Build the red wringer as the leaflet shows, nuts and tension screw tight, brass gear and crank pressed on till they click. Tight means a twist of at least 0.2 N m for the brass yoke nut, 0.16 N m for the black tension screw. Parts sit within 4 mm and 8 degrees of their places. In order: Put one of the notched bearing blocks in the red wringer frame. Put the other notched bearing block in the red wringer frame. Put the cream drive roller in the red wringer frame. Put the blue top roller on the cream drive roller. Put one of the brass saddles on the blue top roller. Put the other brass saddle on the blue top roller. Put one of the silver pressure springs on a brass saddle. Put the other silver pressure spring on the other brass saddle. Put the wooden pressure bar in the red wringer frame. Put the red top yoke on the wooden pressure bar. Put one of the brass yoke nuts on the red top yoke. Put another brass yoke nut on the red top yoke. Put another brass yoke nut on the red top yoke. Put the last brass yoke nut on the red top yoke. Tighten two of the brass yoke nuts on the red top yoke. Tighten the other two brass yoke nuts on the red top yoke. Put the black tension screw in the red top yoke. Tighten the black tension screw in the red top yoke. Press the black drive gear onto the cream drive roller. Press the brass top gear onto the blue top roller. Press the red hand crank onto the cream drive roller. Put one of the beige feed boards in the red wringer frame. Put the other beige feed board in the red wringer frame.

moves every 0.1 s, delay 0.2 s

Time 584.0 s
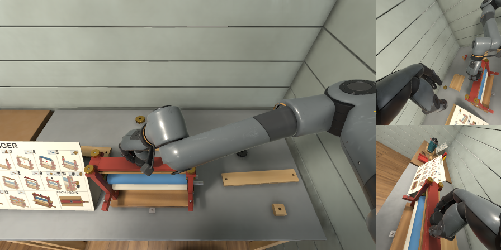C551 R465619315500600500408500539032t517518624i525566625m506567625r487541566e578559309 L413540312500600500443500418037t517480624i526426625m506426625r487460567e386521210 E500550

Rr500500497
R501499500500501500500t502520496m500491497r500500497
R501499500500508500500i499487496e499502500
R501499500500515500500t502521495r500500497
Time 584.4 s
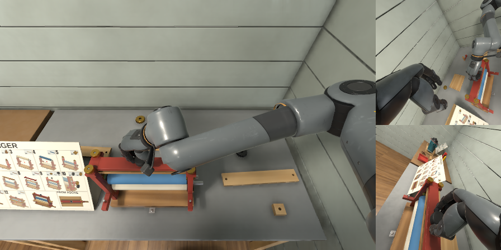C551 R465619315500600500408500539030t517520624i525565625m506567624r487541563e578559309 L413540312500600500443500418037t517480624i526426625m506426625r487460567e386521210 E500550

R501499500500518500500t503524494i499485496m500489496r500500497
R502499501500519500500t506527493i499484495m500487495
R502499501500520500500t508528492m500486494r500501497
R503499501500521500500t511528492
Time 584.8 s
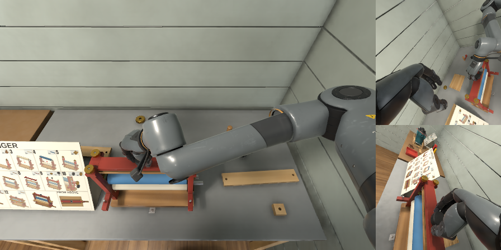C551 R465619315500600500420500560029t511520623i525564625m506568625r487541559e576564309 L413541312500600500443500418037t517480624i526426625m506426625r487460567e386521210 E500550

R504499502500521500500m500485494e489507501
R505499503501520500500e487503502
R506499504501521499500t508525493m500482493r500501499e486504502
R507499504500521499500t504523493e485509500 L504499501
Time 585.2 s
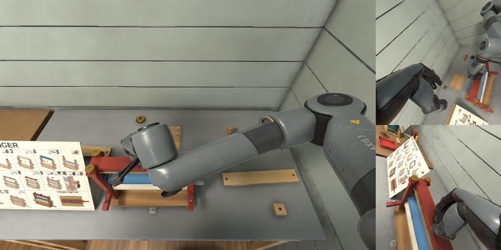C550 R465619314499600500440500580026t517524623i525562625m506570625r487542557e571567310 L413541312500600500443500418037t517480624i526426625m506426625r487460567e387521210 E500550

R508499504500521499500t500522493m500484494e485508500
R509499504500520499500
R509499504501513499500t501524492i499486495m500480493
R510499504501506499500
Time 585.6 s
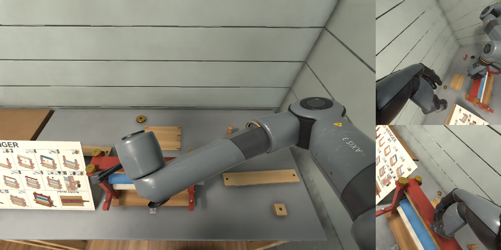C551 R465619314499600499462500593022t518527622i525559624m506571625r486543556e567570310 L414541312501600500443500418037t517480624i526426625m506426625r487460567e387521210 E500550

hold
hold
Rt500518495i499490497m500484496
Rt500506499i500497499m500495499
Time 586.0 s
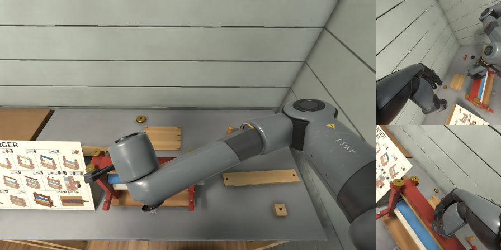C551 R464619314499600500469500595019t519529622i524557624m506571625r486543556e564571310 L414541312501600500443500418037t517480624i526426625m506426625r487460567e387521210 E500550

Rt500499500i500501500m500501500
Ri500501499m500501499
Rt499498499i500501499m500501499
R510500504t499497500i500501499m500501499
Rt499493500i501506499m500503499r500499502
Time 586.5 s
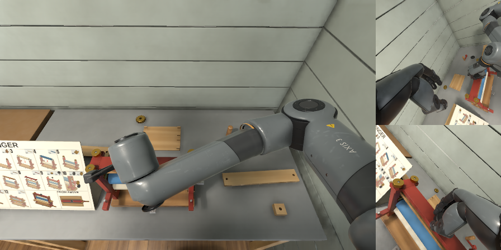C550 R464619314499600500469500595023t520528623i525560625m506574626r486543556e563571310 L414541312501600500443500418037t517480624i526426625m506426625r487460567e387521211 E500550

R509499505t498488501i502519500m500509499r500499505
Rt498488501i502521499m500510499r500500506
Rt498490501i502519499m500505500r500499505
Rt499496500i500505500m500498500r500499505 L498500498
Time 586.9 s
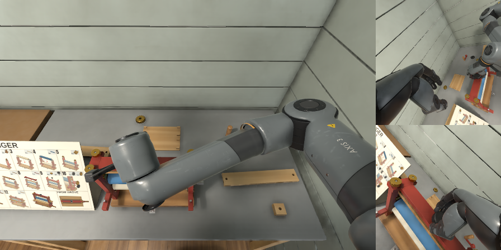C551 R465619315500600500470500595041t518519623i526573624m506580625r487541559e563571310 L413540312500600500443500418037t517480624i526426625m506426625r487460567e386521210 E500550

R497500498t499499500i500497501r500499504
Rt500501500r500499503
R500500500
Rr500500501
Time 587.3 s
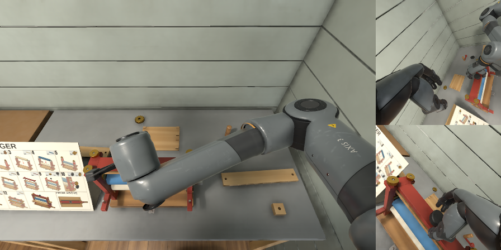C551 R465619315500600500470500595053t517513623i527583624m506581625r487541565e563571310 L413540311500600500443500418037t517480624i526426625m506426625r487460567e386521210 E500550

hold
R501500500 L501500501
hold
R500499500
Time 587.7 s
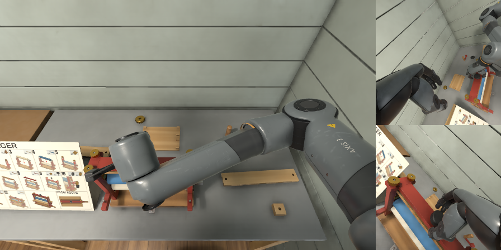C551 R465619315500600500470500595051t517513623i527580625m506580625r487540566e562571310 L413540311500600500443500418037t517480624i526426625m506426625r487460567e386521210 E500550

R500492500
R501485501t500497500i500503500m500503500
R504480505500499500500t500494500i501506500m500506500
R508480511500497500500m500506500
